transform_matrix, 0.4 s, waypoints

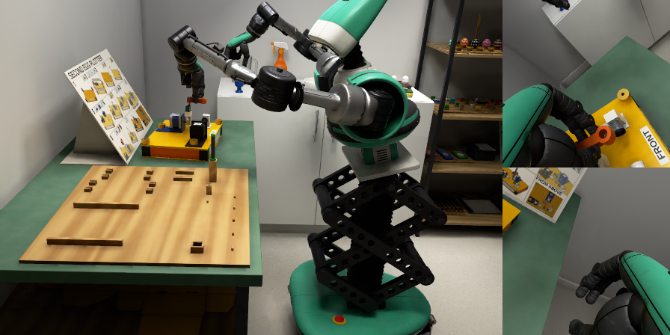R 462 -259 1052, 0 0 -100, 98 -20 0, 26, tips 15 26 124, 23 67 126, 6 67 125, -10 41 66, -22 39 60. L 581 -6 1005, -2 -1 -100, 12 99 -1, 7, tips 15 -35 124, 24 -57 126, 6 -57 125, -10 -43 56, -22 -42 51. Base. Camera 447 1470 1378, -3 -92 -38, -100 2 3
right matrix: 0.201 0.980 0.000 0.462 0.980 -0.201 -0.004 -0.259 -0.004 0.000 -1.000 1.052; gripper: 0.026; thumb: 0.015 0.026 0.124; index: 0.023 0.067 0.126; middle: 0.006 0.067 0.125; ring: -0.010 0.041 0.066; little: -0.022 0.039 0.060
left matrix: -0.993 0.117 -0.017 0.581 0.117 0.993 -0.008 -0.006 0.016 -0.010 -1.000 1.005; gripper: 0.007; thumb: 0.015 -0.035 0.124; index: 0.024 -0.057 0.126; middle: 0.006 -0.057 0.125; ring: -0.010 -0.043 0.056; little: -0.022 -0.042 0.051
base: 0.000 0.000 0.000

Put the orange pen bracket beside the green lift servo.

right matrix: 0.201 0.980 0.000 0.462 0.980 -0.201 -0.004 -0.259 -0.004 0.000 -1.000 1.053; little: -0.021 0.039 0.060
left matrix: -0.993 0.117 -0.018 0.581 0.117 0.993 -0.008 -0.006 0.017 -0.010 -1.000 1.004; gripper: 0.008; thumb: 0.015 -0.033 0.124; index: 0.024 -0.058 0.126; middle: 0.006 -0.058 0.125; ring: -0.010 -0.042 0.056
